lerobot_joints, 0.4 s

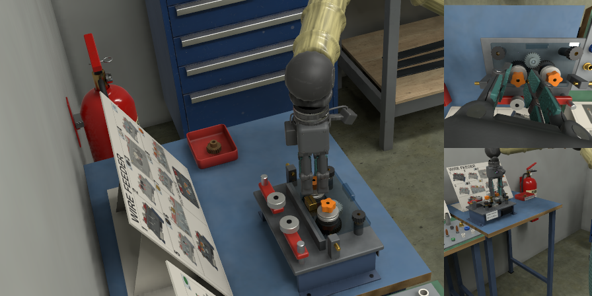R joints 131 35 56 90 -57 -84 -104, 790 -190 145, 0 0 -100, 54 84 0, 35. Torso joints 443. Camera 1400 611 1009, -37 -70 -61, -84 53 -11
{"j1.pos": 131.4, "j2.pos": 34.7, "j3.pos": 55.6, "j4.pos": 89.7, "j5.pos": -56.8, "j6.pos": -83.7, "j7.pos": -104.2, "grip.pos": 32, "t1.pos": 442.6}

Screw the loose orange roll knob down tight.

{"j1.pos": 128.3, "j2.pos": 36.3, "j3.pos": 60.7, "j4.pos": 89.8, "j5.pos": -60.1, "j6.pos": -86.4, "j7.pos": -139.9, "grip.pos": 0, "t1.pos": 442.4}
